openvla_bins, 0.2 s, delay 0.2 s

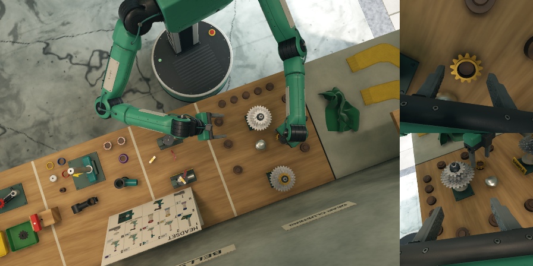R 95 -30 1259, 80 -4 59, 11 99 -8, 77. L 397 18 1414, 0 8 100, 65 76 -6, 70. Base. Camera 1457, 0 -9 -100

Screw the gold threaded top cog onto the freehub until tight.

128 128 128 128 128 128 180 128 128 135 128 128 128 162 128 128 128
